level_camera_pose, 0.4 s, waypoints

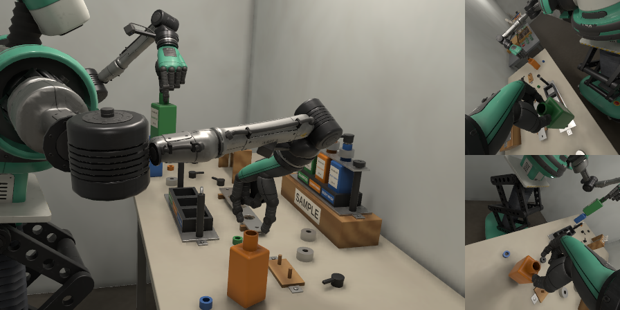R 57 332 761, 0 100 -1, -73 1 69, 28, tips 15 18 124, 15 76 125, 6 44 74, -10 40 66, -22 39 59. L -175 194 1253, -1 100 2, -32 -2 95, 12, tips 16 -29 124, 16 -65 125, 6 -45 63, -10 -43 56, -22 -41 51. Base. Camera 1293, 2 27 96, 100 -6 0
R514583440500600499427501569028t500500500i500500500m500500500r500500500l500500500 L456549563499600502468498595012t500500500i500500500m500500500r500500500l500500500 B500500500

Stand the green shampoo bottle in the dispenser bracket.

Rm499500500r500500499l501501500 L472569553500600501496499600000t500487496i502511497
